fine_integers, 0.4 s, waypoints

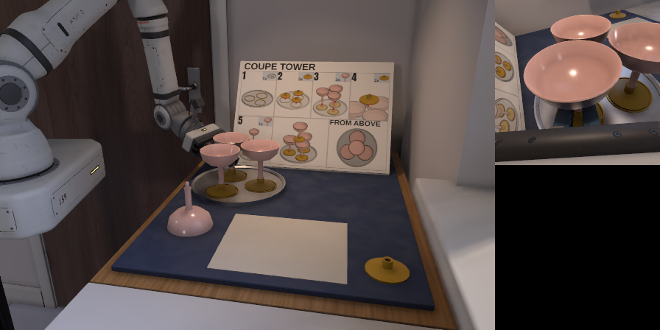R 476 228 60, 78 -46 -43, -52 -86 0, 11. Camera 582 -761 422, -6 93 -35, 100 6 -2
47621,22827,5981,23502,-6567,14889,1078

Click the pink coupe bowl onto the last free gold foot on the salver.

47622,22827,6581,23620,-6617,14756,689
